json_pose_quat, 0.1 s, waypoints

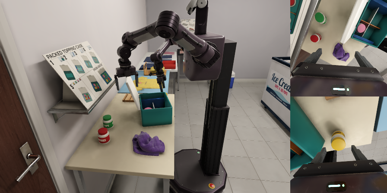R 264 -279 135, -16 6 -98, -29 -96 -1, 83. L 520 140 341, 0 0 -100, -94 -34 0, 110. Base. Camera 397 1132 736, 2 -90 -43, -100 1 -5
{"right": {"position": [0.264, -0.279, 0.135], "rotation": [0.015, -0.986, 0.145, 0.086], "gripper": 0.083}, "left": {"position": [0.520, 0.140, 0.341], "rotation": [0.000, -0.820, 0.573, 0.000], "gripper": 0.110}, "base": [0.000, 0.000, 0.000]}

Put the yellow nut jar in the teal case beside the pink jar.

{"right": {"position": [0.260, -0.278, 0.116], "rotation": [0.014, -0.985, 0.150, 0.089]}, "left": {"rotation": [0.001, -0.817, 0.577, 0.000]}}
